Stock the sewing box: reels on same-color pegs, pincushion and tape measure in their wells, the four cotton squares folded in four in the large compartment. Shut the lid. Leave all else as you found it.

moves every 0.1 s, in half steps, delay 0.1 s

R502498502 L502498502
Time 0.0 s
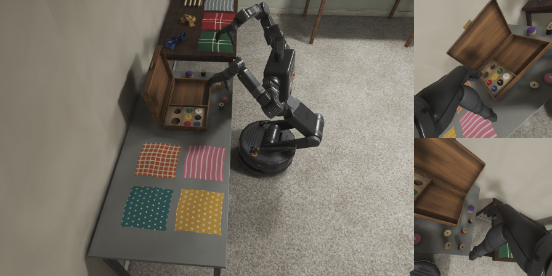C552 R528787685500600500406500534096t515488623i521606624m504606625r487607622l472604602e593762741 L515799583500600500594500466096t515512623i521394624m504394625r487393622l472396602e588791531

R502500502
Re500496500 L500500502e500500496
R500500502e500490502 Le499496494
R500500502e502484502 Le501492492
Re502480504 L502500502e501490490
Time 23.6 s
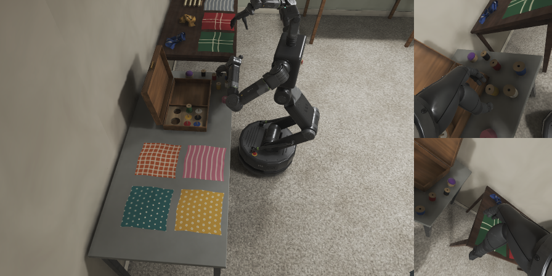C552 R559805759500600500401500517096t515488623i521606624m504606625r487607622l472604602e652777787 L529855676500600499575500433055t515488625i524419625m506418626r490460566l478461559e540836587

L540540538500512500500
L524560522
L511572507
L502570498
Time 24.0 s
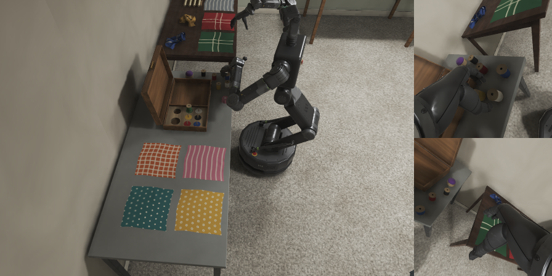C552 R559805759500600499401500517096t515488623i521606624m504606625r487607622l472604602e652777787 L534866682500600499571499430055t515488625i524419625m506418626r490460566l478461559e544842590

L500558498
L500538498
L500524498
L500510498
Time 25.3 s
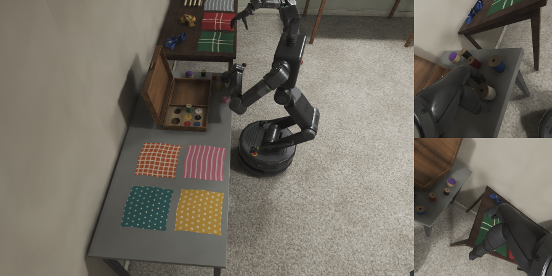C552 R559805759500600499401500517096t515488623i521606624m504606625r487607622l472604602e652777787 L534876682500600499571500430055t515488625i524419625m506418626r490460566l478461559e547845587

hold
Lt500497500i500503500m500503500
L500498498t500495500i500505500m500505500
Li500505500m500505500
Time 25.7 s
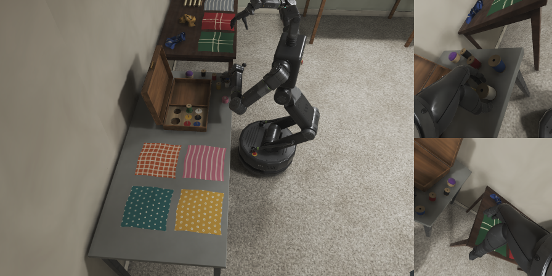C552 R559805759500600499401500517096t515488623i521606624m504606625r487607622l472604602e652777787 L534876682500600499571500430052t515487625i524420625m506420626r490460566l478461559e547845587

Lt500495500i500505500m500506500
Lt500496500i500505500m500506500
Lt500496500i500505500m500506500
Lt500495500i500505500m500506500
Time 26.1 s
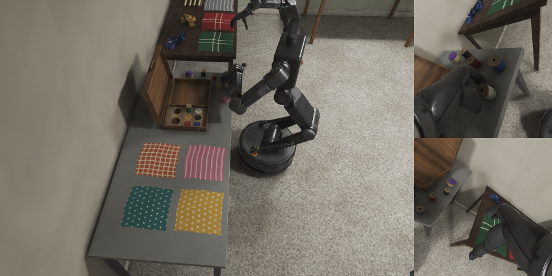C552 R559805759500600499401500517096t515488623i521606624m504606625r487607622l472604602e652777787 L534876682500600499571500430039t515481625i524427625m506428626r490460566l478461559e547845587

Lt500495500i500505500m500506500
Lt500495500i500505500m500506500
Lt500499500i500501500m500501500
Lt501490498i499504499m500504498r500500499
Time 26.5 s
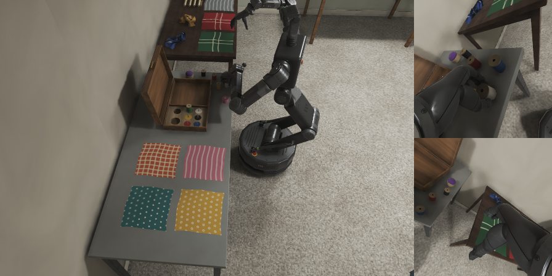C552 R559805759500600499401500517096t515488623i521606624m504606625r487607622l472604602e652777787 L534876682500600499571500430031t515479625i524431626m506433626r490460566l478461559e547845587

Lt502481495i499508498m500507497r500500497l501500497
Lt502475493i498511497m499511496
Lt502477493i498512497m499511496r500500497
Lt502476493i498513496m499512495r500500497l501499498
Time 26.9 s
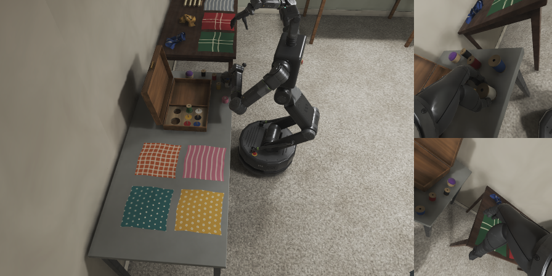C552 R559805759500600499401500517096t515488623i521606624m504606625r487607622l472604602e652777787 L534876682500600499571500430028t515476624i523431626m506434625r490460562l479461556e547845587

Ll501499498
Lr500500497l500499498
hold
L500494498m500511496r500499497l500500498
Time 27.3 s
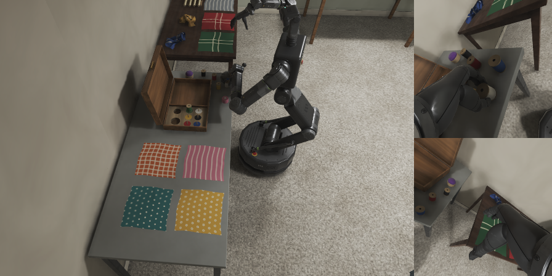C552 R559805759500600499401500517096t515488623i521606624m504606625r487607622l472604602e652777787 L534876682500600499571500430028t515476624i524432625m506434625r490460559l479460554e547845587

L500484498
L500470498t502476493r500499498l500499498
L502456498e483480508
L502440500
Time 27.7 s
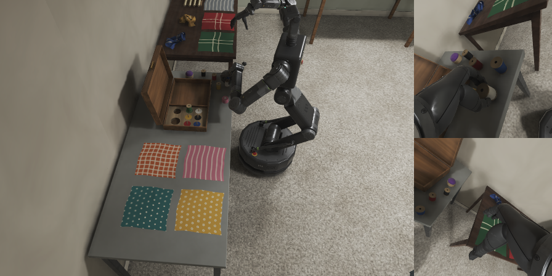C552 R559805759500600499401500517096t515488623i521606624m504606625r487607622l472604602e652777787 L534871682500600499571500430028t515476624i524432625m506434625r490459557l478459552e546843588

L500426500r499499499l500499499
L495422494
L490424483
L479440468
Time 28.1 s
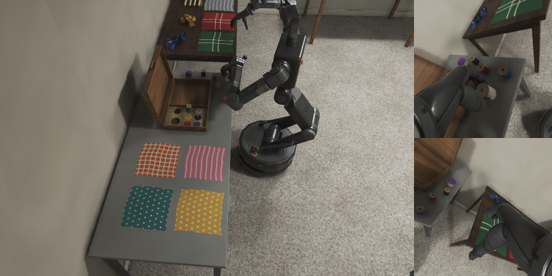C552 R559805760500600499401500517096t515488623i521606624m504606625r487607622l472604602e652777787 L533854680500600499571500430028t515476624i524432625m506434625r490458556l478458551e541837591

L465462451
L456482438
L456494434
L456498434
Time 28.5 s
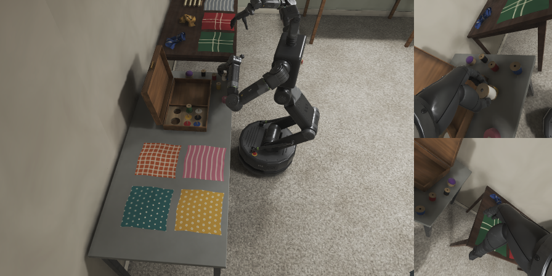C552 R559805759500600500401500517096t515488623i521606624m504606625r487607622l472604602e652777787 L524851668500600499571500430028t515476624i524432625m506434625r490458556l478458551e541833580

L454498434
L452498434e517476430
L454500434502500500500e520474434
L454500434
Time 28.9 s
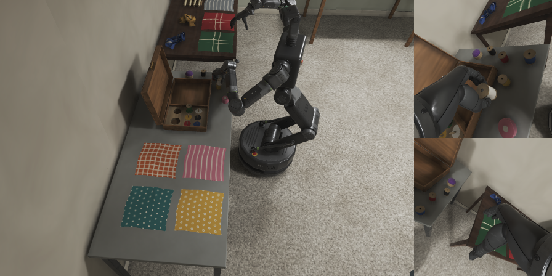C552 R559805759500600499401500517096t515488623i521606624m504606625r487607622l472604602e652777787 L515851657500600500571500430028t515476624i524432625m506434625r490458556l478458551e544828566

L454498436
L454498436
L456498436
L454498434
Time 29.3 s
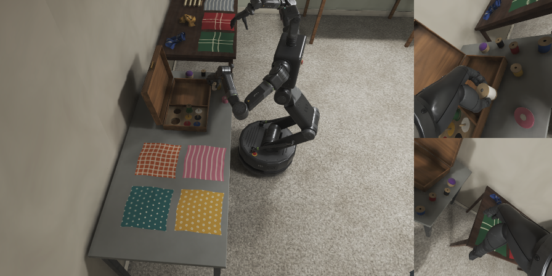C552 R559805759500600499401500517096t515488623i521606624m504606625r487607622l472604602e652777787 L506851644500600500571500429028t515476624i524432625m506434625r490458556l478458551e549824555

L454498434
L454500436
L456500436
L454498436
